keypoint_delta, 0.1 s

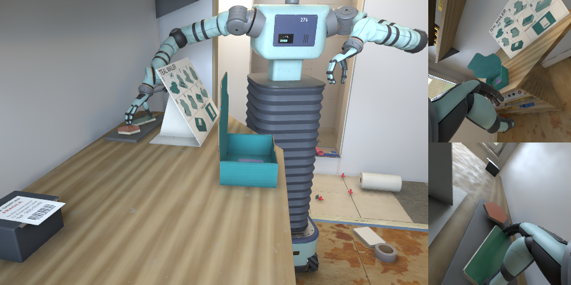R -301 388 1287, 4 100 -8, -60 -4 -80, 81, tips 13 -20 98, 18 98 99, 3 98 101. L 440 196 1158, 2 98 -17, 90 6 43, 36, tips 13 -15 105, 18 -64 105, 4 -64 105. Base. Camera 416, 0 35 94, 100 0 0

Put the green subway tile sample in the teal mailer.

R500496500501500501501500501t500525507i500479506m500488503 L500500500t500501500i500500500m500500500 B500500500
